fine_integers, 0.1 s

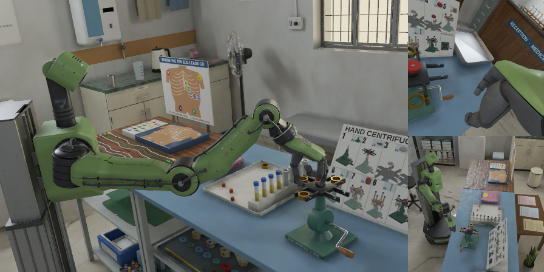R 710 -381 277, -1 -2 -100, 92 -39 0, 23, tips 15 20 124, 15 74 126, 6 43 74, -10 41 66. Base. Camera 320 -1337 791, 12 94 -33, 98 -16 -10
71038,-38065,27749,26072,17352,-324,2343,1483,2019,12423,1485,7408,12552,638,4316,7396,-991,4055,6602,0,0,0

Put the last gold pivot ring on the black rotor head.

71082,-38057,27745,26058,17356,-331,2338,1408,1989,12431,1479,7346,12551,635,4328,7420,-990,4055,6612,-1,0,216
